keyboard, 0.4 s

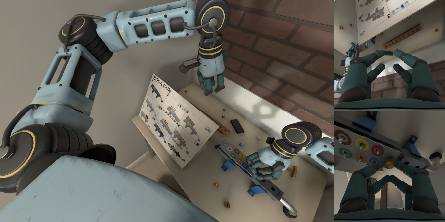R 358 526 90, -16 94 -30, 89 1 -46, 15, tips 19 -15 130, 19 16 130, -19 7 129, -19 -4 129. L 152 287 322, 27 96 5, -17 0 99, 19, tips 19 18 131, 19 -18 131, -19 -17 131, -19 17 131. Base. Camera 1497, 0 80 60, 100 0 0

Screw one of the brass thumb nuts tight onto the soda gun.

R> a3 w3 e15 x15
